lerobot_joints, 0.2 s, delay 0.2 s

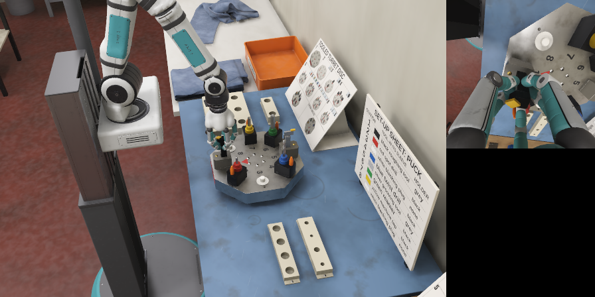R joints 13 7 146 0 26 25, 361 -68 176, 2 -1 -100, 80 -61 2, 17, tips 0 -17 146, 15 -5 146, 10 13 146, -9 14 146, -15 -5 146. Torso joints 818. Base. Camera 245 -1310 1192, 7 77 -64, 99 -15 -6
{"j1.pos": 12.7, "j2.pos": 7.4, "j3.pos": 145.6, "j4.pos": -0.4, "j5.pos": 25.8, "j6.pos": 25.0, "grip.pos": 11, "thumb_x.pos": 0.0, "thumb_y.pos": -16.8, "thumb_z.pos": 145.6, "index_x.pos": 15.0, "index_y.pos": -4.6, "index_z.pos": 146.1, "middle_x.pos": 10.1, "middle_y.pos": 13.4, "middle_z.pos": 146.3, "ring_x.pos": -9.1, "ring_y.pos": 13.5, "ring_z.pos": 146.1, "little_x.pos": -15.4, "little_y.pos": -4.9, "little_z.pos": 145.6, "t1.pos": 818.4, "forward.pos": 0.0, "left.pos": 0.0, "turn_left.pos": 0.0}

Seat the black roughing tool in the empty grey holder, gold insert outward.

{"j1.pos": 12.7, "j2.pos": 9.1, "j3.pos": 145.7, "j4.pos": -0.4, "j5.pos": 23.9, "j6.pos": 24.9, "grip.pos": 1, "thumb_x.pos": 1.0, "thumb_y.pos": -4.7, "thumb_z.pos": 138.6, "index_x.pos": -5.9, "index_y.pos": 4.4, "index_z.pos": 132.0, "middle_x.pos": -3.9, "middle_y.pos": -6.6, "middle_z.pos": 130.4, "ring_x.pos": 6.0, "ring_y.pos": -4.6, "ring_z.pos": 131.2, "little_x.pos": -2.3, "little_y.pos": 5.9, "little_z.pos": 136.6, "t1.pos": 818.5, "forward.pos": -0.1, "left.pos": -0.1, "turn_left.pos": 0.0}
